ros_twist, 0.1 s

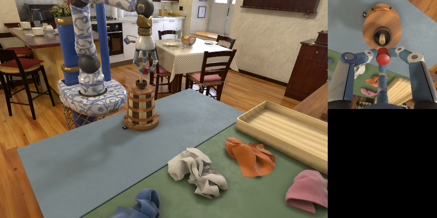R 422 115 291, 0 0 -100, 3 100 0, 24, tips 0 -18 145, 18 11 146, -17 11 145. Base. Camera 1170 -424 598, -65 58 -49, 65 76 4

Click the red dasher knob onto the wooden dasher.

twist: {linear: {x: -0.048, y: -0.027, z: -0.018}, angular: {x: -0.07, y: 0.01, z: 0.01}}
gripper: {position: 0.021}
thumb: {thumb_x: 0.000, thumb_y: 0.000, thumb_z: 0.000}
index: {index_x: 0.002, index_y: -0.009, index_z: -0.009}
middle: {middle_x: 0.000, middle_y: 0.000, middle_z: 0.000}
cmd_vel: {linear: {x: 0.000, y: 0.000}, angular: {z: 0.00}}
